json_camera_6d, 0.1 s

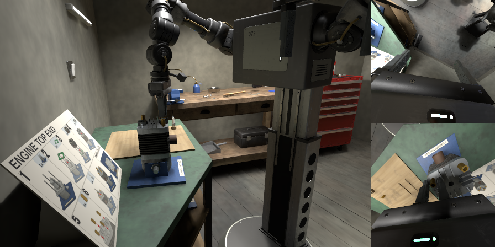R -84 -39 812, 4 95 30, -18 30 -94, 21. L 210 -116 337, 4 95 30, 51 23 -83, 110. Base. Camera 425, -4 -95 -30
{"right": {"position": [-0.084, -0.039, 0.812], "rotation": [0.982, 0.017, -0.188, -0.185, 0.298, -0.937], "gripper": 0.021}, "left": {"position": [0.210, -0.116, 0.337], "rotation": [0.857, -0.187, 0.480, 0.513, 0.233, -0.826], "gripper": 0.110}, "base": [0.000, 0.000, 0.000]}

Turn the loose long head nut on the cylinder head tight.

{"right": {"position": [-0.084, -0.038, 0.813], "rotation": [0.982, 0.017, -0.190, -0.186, 0.300, -0.936], "gripper": 0.000}, "left": {"position": [0.210, -0.116, 0.337], "rotation": [0.857, -0.186, 0.480, 0.513, 0.233, -0.826], "gripper": 0.110}, "base": [0.000, 0.000, 0.000]}
